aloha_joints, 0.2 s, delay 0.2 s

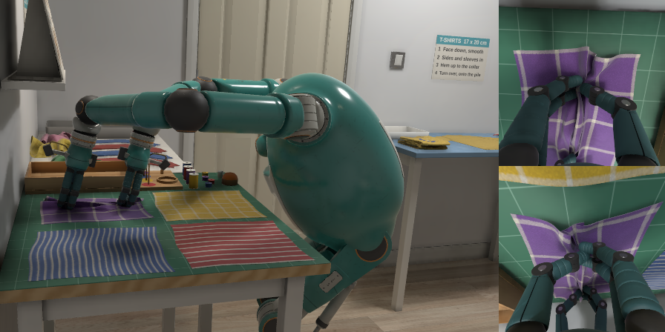R joints 131 -4 -86 45 91 -73 -31, 505 272 17, 23 13 -96, -33 94 5, 0, tips 0 3 138, 12 4 143, -12 3 142. L joints 108 71 -79 86 -99 77 -29, 640 309 17, 24 12 -96, 32 -95 -3, 0, tips 0 5 141, 12 -7 144, -12 -13 144. Torso joints 353. Base. Camera 205 1540 412, 0 -98 -22, -100 -1 6
[1.890, 1.246, -1.379, 1.508, -1.722, 1.340, -0.514, 0.00, 0.000, 0.005, 0.141, 0.012, -0.007, 0.144, -0.012, -0.013, 0.144, 2.278, -0.073, -1.501, 0.790, 1.586, -1.268, -0.534, 0.00, 0.000, 0.003, 0.138, 0.012, 0.004, 0.143, -0.012, 0.003, 0.142, 0.353, 0.000, 0.000, 0.000]

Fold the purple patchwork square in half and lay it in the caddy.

[1.889, 1.243, -1.380, 1.502, -1.721, 1.339, -0.517, 0.00, 0.000, -0.012, 0.133, 0.012, 0.010, 0.137, -0.012, 0.003, 0.139, 2.275, -0.076, -1.502, 0.780, 1.586, -1.268, -0.540, 0.00, 0.000, 0.013, 0.133, 0.012, -0.010, 0.137, -0.012, -0.010, 0.137, 0.353, 0.000, 0.000, 0.000]
